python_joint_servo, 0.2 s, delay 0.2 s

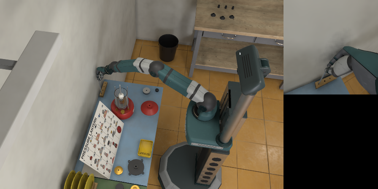R joints 22 69 55 14 33, 800 -266 201, 26 24 -93, 68 -74 0, 0, tips 15 38 124, 16 56 125, 6 44 68. Torso joints 785. Base. Camera 280 920 1763, 10 -57 -81, -99 -16 0
arm.servo_j([0.384, 1.202, 0.959, 0.251, 0.569])
arm.gripper.move(0.000)
arm.move_thumb(0.015, 0.038, 0.124)
arm.move_index(0.016, 0.056, 0.125)
arm.move_middle(0.006, 0.044, 0.068)
torso.move(0.785)
base.move(0.000, 0.000, 0.000)

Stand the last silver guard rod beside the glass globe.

arm.servo_j([0.380, 1.167, 1.014, 0.231, 0.568])
arm.move_thumb(0.015, 0.042, 0.123)
arm.move_index(0.017, 0.051, 0.125)
arm.move_middle(0.006, 0.044, 0.069)
